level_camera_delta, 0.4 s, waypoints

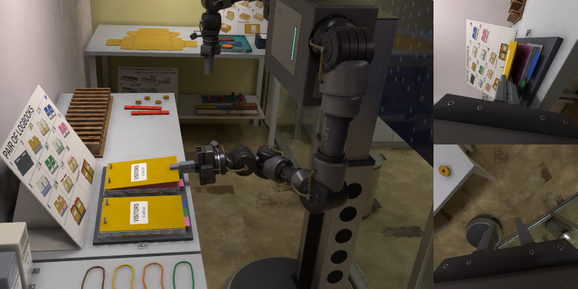R -2 658 1979, 0 100 1, 31 0 95, 40. L -92 718 1233, -99 10 -14, 9 100 1, 1. Base. Camera 1616, 2 46 89, 100 -5 0

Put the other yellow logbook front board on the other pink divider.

R500500500 L500499500500500500513 B500500500
